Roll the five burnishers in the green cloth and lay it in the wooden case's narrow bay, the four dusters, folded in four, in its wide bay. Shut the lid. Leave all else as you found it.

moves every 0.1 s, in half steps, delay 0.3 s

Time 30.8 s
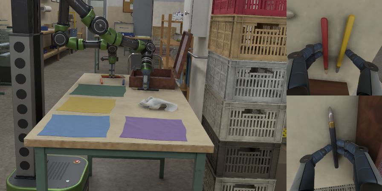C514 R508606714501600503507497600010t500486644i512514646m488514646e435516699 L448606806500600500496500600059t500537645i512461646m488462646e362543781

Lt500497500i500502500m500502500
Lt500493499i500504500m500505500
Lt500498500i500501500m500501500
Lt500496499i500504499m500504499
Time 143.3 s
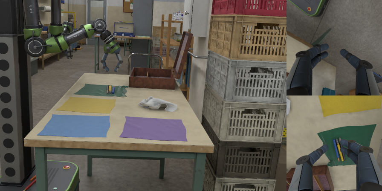C514 R459572673500600500400500508030t500476646i512523646m488523646e363544650 L359582850512599497450509586030t500524646i512477647m488477647e362544753

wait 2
R495500504502502499500
R491502510504502501500
R488506519509506501500
R482510527514508504500
R475512538518512504500
R468516549523514507500
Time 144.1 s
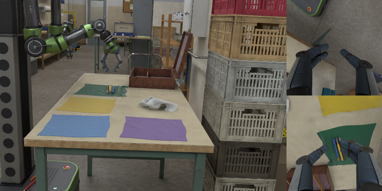C514 R458573675500600502400500509030t500476646i512523646m488523646e362544650 L359582850512599497450509586030t500524646i512477647m488477647e362544753

R463516557528518507500
R457518565533520510500
R451518572536524511500
R444518578539526514500
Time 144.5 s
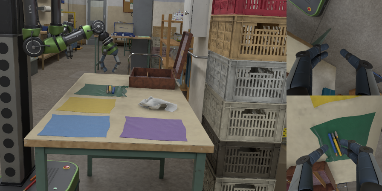C514 R454575682498599514401495516030t500476646i512523646m488523646e360544649 L359582850512599497450509586030t500524646i512477647m488477647e362544753

R439516582540530518500
R434516586543534521500
R431514587544538525500
R426512587545542527500
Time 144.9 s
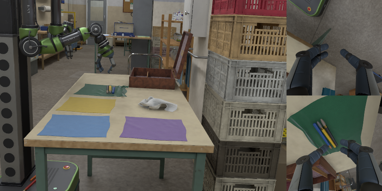C514 R446578695494594534405484528030t500476646i512523646m488523646e356544648 L359582850512599497450509586030t500524646i512477647m488477647e362544753

R423508583546544531500
R422506580546548535500
R422504573545550539500
R422502569542554543500
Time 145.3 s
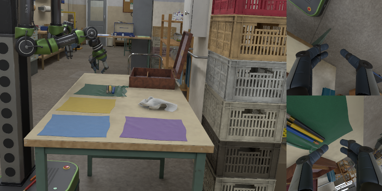C514 R434580710492581558417463541030t500476646i512523646m488523646e350543644 L359582850512599497450509586030t500524646i512477647m488477647e362544753

R423500560539558546500
R426500551536560549500
R429500541533562552500
R432500530530564555500
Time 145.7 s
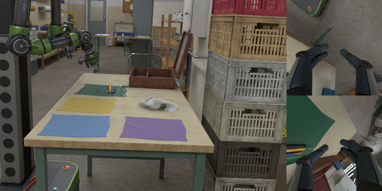C514 R422580723496564577442436550030t500476646i512523646m488523646e345542638 L359582850512599497450509586030t500524646i512477647m488477647e362544753

R436500522526566559500
R439502513521568561500
R440504504514568561500
R441506495508566561500
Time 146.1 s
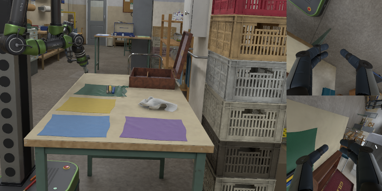C514 R411580729509550586482416551030t500476646i512523646m488523646e340540631 L359582850512599497450509586030t500524646i512477647m488477647e362544753

R442508486504566560500
R442512478499564559500
R442514471493564560500
R439516464488562559500
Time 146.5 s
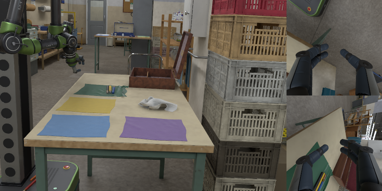C514 R402581730525550583529414542030t500476646i512523646m488523646e339538624 L359582850512599497450509586030t500524646i512477647m488477647e362544753

R435516457483560556500
R433518451480556553500
R431518446477554550500
R432516443474552547500
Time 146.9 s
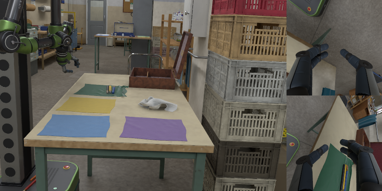C514 R393583724534563570568432528030t500476646i512523646m488523646e339536618 L359582850512599497450509586030t500524646i512477647m488477647e362544753

R431516439471548544500
R432514437470546542500
R433510434469542538500
R435508433469540534500
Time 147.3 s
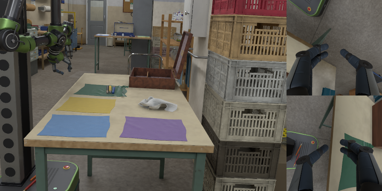C514 R382586715532580550589456513030t500476646i512523646m488523646e341534612 L359582850512599497450509586030t500524646i512477647m488477647e362544753

R438504437470536529500
R441500440469532527500
R447498444470528525500
R453496449474526522500
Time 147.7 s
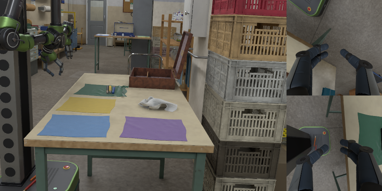C514 R371588705524592529597476497030t500476646i512523646m488523646e343532607 L359582850512599497450509586030t500524646i512477647m488477647e362544753

R459496453477522519500
R465496459478520516500
R471494464481516513500
R478494472484512510500
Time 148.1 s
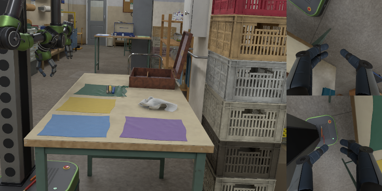C514 R362588696515598512598487485030t500476646i512523646m488523646e345531604 L359582850512599497450509586030t500524646i512477647m488477647e362544753

R482496479487508506500
R489498487
R493498492
R497498497498502501500
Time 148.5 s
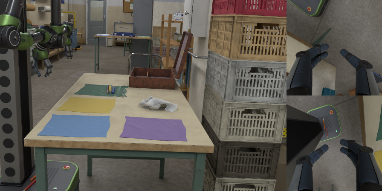C514 R358587690510600502597491478030t500476646i512523646m488523646e346530603 L359582850512599497450509586030t500524646i512477647m488477647e362544753

hold
hold
hold
R497512499
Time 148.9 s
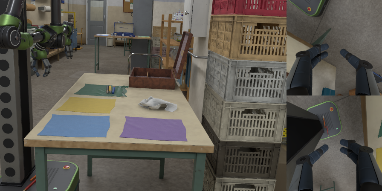C514 R357587689509600500597491477030t500476646i512523646m488523646e347530602 L359582850512599497450509586030t500524646i512477647m488477647e362544753

R495524498501500502500
R492540494501498502500
R489550493
R487558492501498504500
R485564493
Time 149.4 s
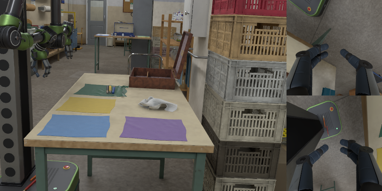C514 R357589689508600500597492477030t500476646i512523646m488523646e347530602 L359582850512599497450509586030t500524646i512477647m488477647e362544753

R482572491499498504500
R482576491499498504500
R482578491499498504500
R482580491502498506500
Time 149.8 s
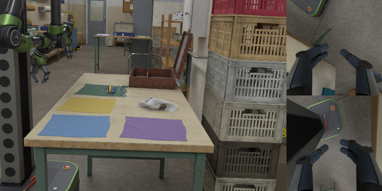C514 R355599688507600500597493478030t500476646i512523646m488523646e348530602 L359582850512599497450509586030t500524646i512477647m488477647e362544753

R482580491
R482578491502498506500
R484574491
R484570491499498504500
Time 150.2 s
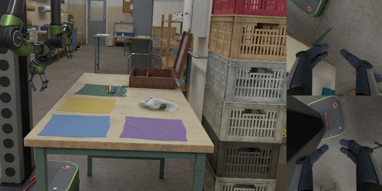C514 R352611687504600500598496479030t500476646i512523646m488523646e350531603 L359582850512599497450509586030t500524646i512477647m488477647e362544753

R485564493
R487558494
R489548493501500502500
R492538494501500504500
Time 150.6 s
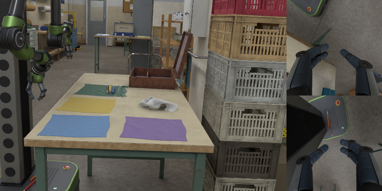C514 R349623686502600500598498480030t500476646i512523646m488523646e352532605 L359582850512599497450509586030t500524646i512477647m488477647e362544753

R495524498
hold
hold
hold
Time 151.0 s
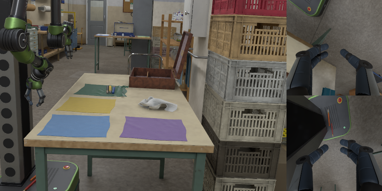C514 R348631685500600500598500480030t500476646i512523646m488523646e353533607 L359582850512599497450509586030t500524646i512477647m488477647e362544753

hold
R500502500
R500506500 L499506498
R500514500e503514501 L499512498e501514502
R497522499e502524499 L499522498e501524502
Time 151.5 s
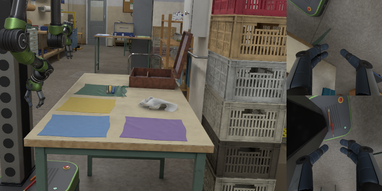C514 R347632685500600500598500480030t500476646i512523646m488523646e353534607 L359582850512599497450509586030t500524646i512477647m488477647e362544753

R497532499e501534497 L500532500e499536503
R499538498e501542497 L500538500e499542503
R500548500e500550500 L500548500e501550502
R500556500e501556502 L500556500e501554502
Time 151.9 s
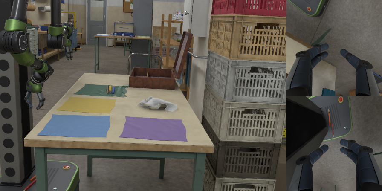C514 R347635685500600500598500480030t500476646i512523646m488523646e353537607 L359585850512599497450509586030t500524646i512477647m488477647e362546752

R500564500e501558504 L500564500e500556500
R500568500e502560506 L500568500e499556498
R500564500e501558504 L499564498e500556500
R500562500e501558502 L499562498e500556500
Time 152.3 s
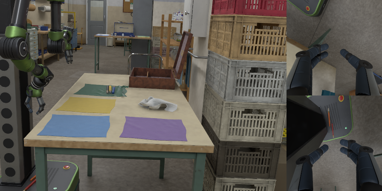C514 R347644685500600500598500480030t500476646i512523646m488523646e353545608 L359594850512599497450509586030t500524646i512477647m488477647e362555752

R500558500e501556502 L497558499e500556500
R500556500e503556501 L498556501e501556502
R500552500e502556499 L500552500e501556502
R500554500e502556499 L500554500e501556502
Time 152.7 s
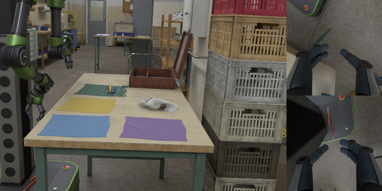C514 R347654685500600500598500480030t500476646i512523646m488523646e353554608 L359604850512599497450509586030t500524646i512477647m488477647e362564752

R499556498e502556499 L500556500e500556500
R499556498e502556499 L499556498e501556502
R499558498e502556499 L499556498e500556500
R500556500e502556499 L499554498e501556502
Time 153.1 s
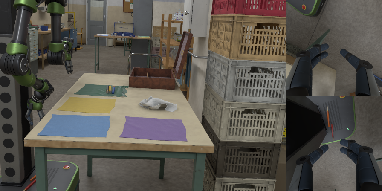C514 R347663685500600500598500480030t500476646i512523646m488523646e353563608 L359613850512599497450509586030t500524646i512477647m488477647e362573752

R500554500e502556499 L500554500e501556502
R500552500e502556499 L500554500e501556502
R500556500e502556499 L500556500e501556502
R500556500e502556499 L500556500e501556502
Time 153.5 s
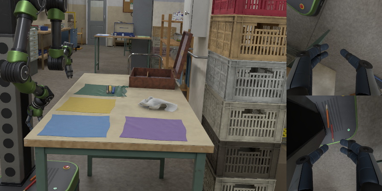C514 R347672685500600500598500480030t500476646i512523646m488523646e353572608 L359622850512599497450509586030t500524646i512477647m488477647e362582752

R500556500e502556499 L500554500e501556502
R500554500e502556499 L500554500e501556502
R500556500e502556499 L498556501e501556502
R499556498e502556499 L497556499e501556502
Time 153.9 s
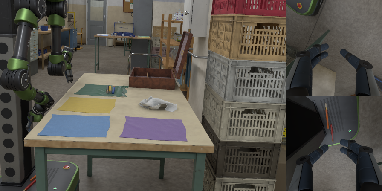C514 R347681685500600500598500480030t500476646i512523646m488523646e353581608 L359631850512599497450509586030t500524646i512477647m488477647e362591752

R500558500e503556501 L499558498e500556500
R500556500e502556499 L499554498e500556500
R500556500e503556501 L500556500e501556502
R500554500e502556499 L500554500e501556502
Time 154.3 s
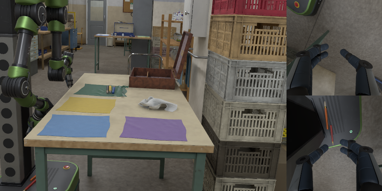C514 R347690685500600500598500480030t500476646i512523646m488523646e353590608 L359640850512599497450509586030t500524646i512477647m488477647e362600752

R500554500e502556499 L500554500e501556502
R500554500e502556499 L500554500e501556502
R499554498e502556499 L500554500e501556502
R499556498e502556499 L500556500e501556502
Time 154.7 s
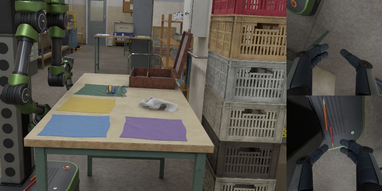C514 R347699685500600500598500480030t500476646i512523646m488523646e353599608 L359649850512599497450509586030t500524646i512477647m488477647e362609752

R500558500e503556501 L500556500e500556500
R500554500e502556499 L499554498e501556502
R500554500e500556500 L499554498e501556502
R500556500e500556500 L499556498e500556500
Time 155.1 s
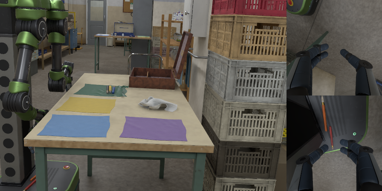C514 R347708685500600500598500480030t500476646i512523646m488523646e353608608 L359658850512599497450509586030t500524646i512477647m488477647e362618752

R500558500e501556502 L500556500e501556502
R500556500e503556501 L500556500e501556502
R500550500e501556497 L498552501e499556503
R500544500e501554496 L498544501e499556504
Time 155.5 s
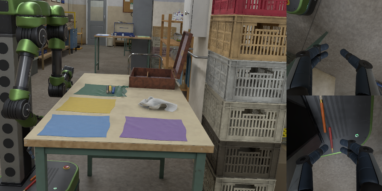C514 R347717685500600500598500480030t500476646i512523646m488523646e353617608 L359667850512599497450509586030t500524646i512477647m488477647e362627752

R500536500e501546496 L500536500e499548504
R499528498e501534497 L500526500e499536504
R499518498e502520499 L500518500e501522502
hold
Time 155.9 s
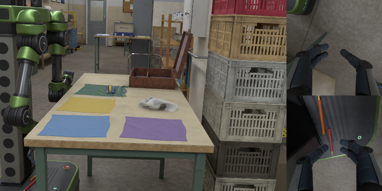C514 R347725685500600500598500480030t500476646i512523646m488523646e353626607 L359675850512599497450509586030t500524646i512477647m488477647e362636752

R500504500
hold
hold
R500502500
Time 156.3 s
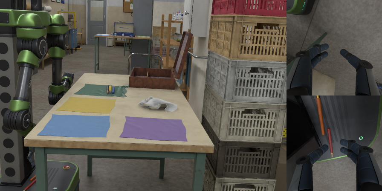C514 R347727685500600500598500480030t500476646i512523646m488523646e353628607 L359677850512599497450509586030t500524646i512477647m488477647e362638753

R497506499
R497510497
R494514496
R496516495
R496516495
R496514495
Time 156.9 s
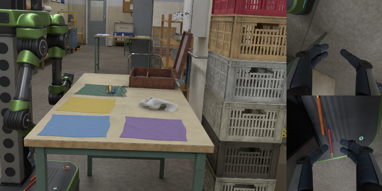C514 R347728684500600500598500480030t500476646i512523646m488523646e353629607 L359677850512599497450509586030t500524646i512477647m488477647e362638753

R494514496
R494514496
R494514496
R497514497499502498500
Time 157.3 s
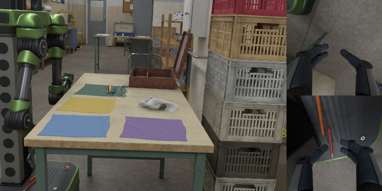C514 R346730684500600500598500480030t500476646i512523646m488523646e354629608 L359677850512599497450509586030t500524646i512477647m488477647e362638753

R497514497
R496514495
R496514495
R495514498
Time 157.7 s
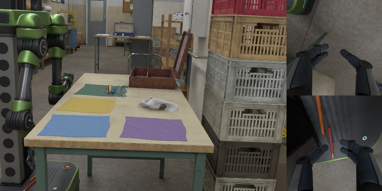C514 R346733683500600500598500480030t500476646i512523646m488523646e355629608 L359677850512599497450509586030t500524646i512477647m488477647e362638753

R495514498
R494516496t500502499i500499500m500499500
R496514495t500506498i500496499m500496499
R497514497t500502500i500499500m500499500
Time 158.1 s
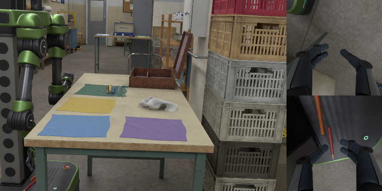C514 R345735682501600500598499480030t500476646i512523646m488523646e357629609 L359677850512599497450509586030t500524646i512477647m488477647e362638753

R496514495t500499501
R494514496i500501501
R494514496
R497514497500502500500m500501500
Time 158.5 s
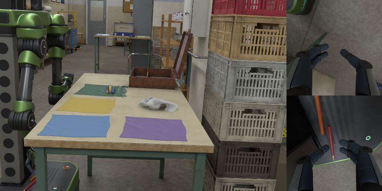C514 R344737682501600500598500480024t500479645i512521646m488521646e357630609 L359677850512599497450509586030t500524646i512477647m488477647e362638753

R496516495
R497514497
R495514498
R495514498
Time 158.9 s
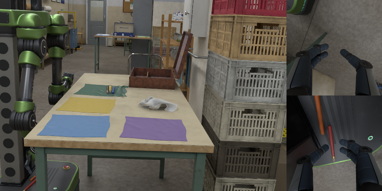C514 R344740681501600500598499479027t500477646i512522647m488521646e358630610 L359677850512599497450509586030t500524646i512477647m488477647e362638753

R495514498
R497514497
R497516497
R497516497
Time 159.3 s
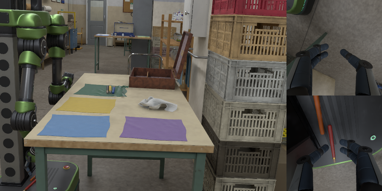C514 R343742681500600500598500479028t500477646i512522647m488522646e359631611 L359677850512599497450509586030t500524646i512477647m488477647e362638753

R497514497
R497514497
R497514499
R497516499
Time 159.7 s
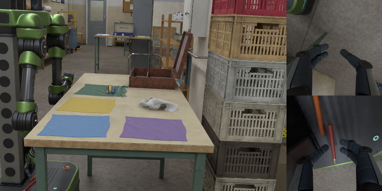C514 R343744680501600500598499479028t500477646i512522647m488522646e360631612 L359677850512599497450509586030t500524646i512477647m488477647e362638753

R497516499
R498516501
R498514501
R497514499
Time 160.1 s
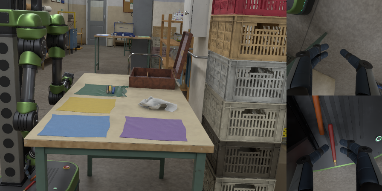C514 R342747680500600500598499479028t500477646i512522647m488522646e361632614 L359677850512599497450509586030t500524646i512477647m488477647e362638753

R497514499
R497516499
R498516501
R498514501
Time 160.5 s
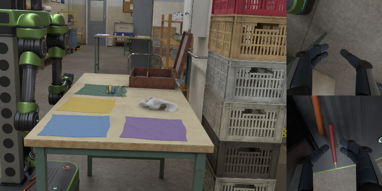C514 R342749680500600500598500479028t500477646i512522647m488522646e361632616 L359677850512599497450509586030t500524646i512477647m488477647e362638753

R498514501
R498512501
R498510501
hold
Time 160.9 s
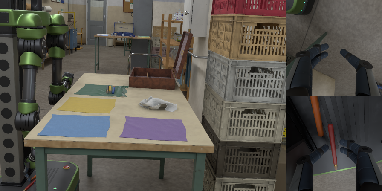C514 R341752680501600500598499479028t500477646i512522647m488522646e361633617 L359677850512599497450509586030t500524646i512477647m488477647e362638753

hold
hold
hold
hold
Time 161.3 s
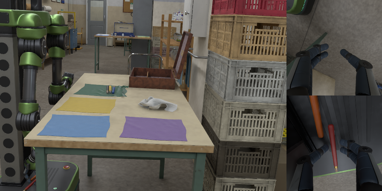C514 R341753680500600500598500479028t500477646i512522647m488522646e361634619 L359677850512599497450509586030t500524646i512477647m488477647e362638753

Rt500501500
Rt500504499i500497499m500498500
Rt500502500i500497500m500497500
Rt500504499i500497499
Rt500502500i500497500m500497500
Ri500499500m500499500
Rt500506498i500496499m500496499
Rt500501500i500499500m500499500
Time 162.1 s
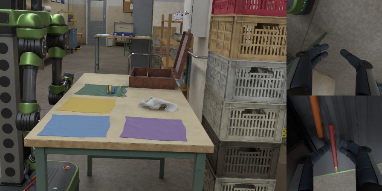C514 R341753680500600500598500479020t500481645i512519646m488519646e361634619 L359677850512599497450509586030t500524646i512477647m488477647e362638753

Rt500504499i500497499m500496499
Rt500498501i500501501m500501501
Rt500502500i500498500m500498500
Rt500500501i500498501m500498501
Rt500502500i500498500m500498500
Rt500506498i500495499m500495499
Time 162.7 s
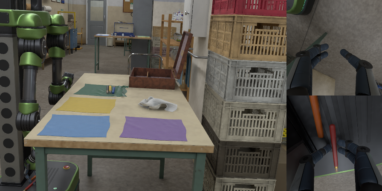C514 R341753680501600500598500479015t500484645i512516646m488516646e361634619 L359677850512599497450509586030t500524646i512477647m488477647e362638753

Rt500501500i500499500m500499500
Rt500504499i500496499m500496499
Rt500507497i500493497m500493497
Rt500509496
Rt500509496i500493497m500493497
